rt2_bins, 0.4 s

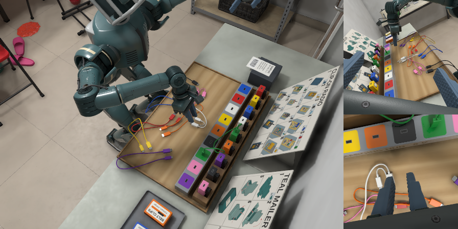R 520 -199 125, 38 1 -93, 4 -100 0, 20. L 477 287 305, -7 -98 -19, -77 18 -61, 110. Base. Camera 774 -768 1081, -29 47 -84, 85 52 0

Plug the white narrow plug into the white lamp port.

0 128 180 107 124 226 132 209 128 128 128 128 128 128 0 128 128 128
